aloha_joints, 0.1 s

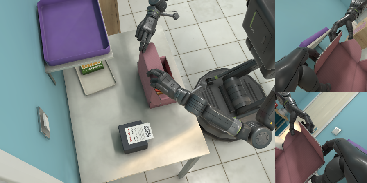R joints 111 50 -114 97 33 10 56, 610 -94 211, 46 51 -73, 36 65 68, 62, tips 14 8 124, 23 85 125, 7 84 125, -10 40 66, -22 39 59. L joints 58 36 -34 96 88 -43 -34, 612 89 211, 45 -52 -73, -34 65 -68, 61, tips 15 -9 124, 23 -85 125, 6 -85 125, -10 -41 66, -22 -39 60. Torso joints 202. Base. Camera 809 612 1249, -10 -43 -90, -97 25 -2
[1.004, 0.633, -0.589, 1.667, 1.531, -0.747, -0.586, 0.63, 0.015, -0.009, 0.124, 0.023, -0.085, 0.125, 0.006, -0.085, 0.125, -0.010, -0.041, 0.066, -0.022, -0.039, 0.060, 1.944, 0.864, -1.995, 1.690, 0.572, 0.181, 0.973, 0.64, 0.014, 0.008, 0.124, 0.023, 0.085, 0.125, 0.007, 0.084, 0.125, -0.010, 0.040, 0.066, -0.022, 0.039, 0.059, 0.202, 0.000, 0.000, 0.000]

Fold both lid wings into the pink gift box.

[0.967, 0.662, -0.599, 1.758, 1.451, -0.706, -0.547, 0.63, 0.015, -0.010, 0.124, 0.024, -0.085, 0.125, 0.007, -0.085, 0.125, -0.010, -0.041, 0.066, -0.021, -0.039, 0.060, 1.863, 0.908, -1.887, 1.782, 0.550, 0.079, 0.882, 0.62, 0.016, 0.010, 0.124, 0.024, 0.085, 0.125, 0.007, 0.085, 0.126, -0.010, 0.040, 0.066, -0.021, 0.039, 0.060, 0.202, 0.000, 0.000, 0.000]
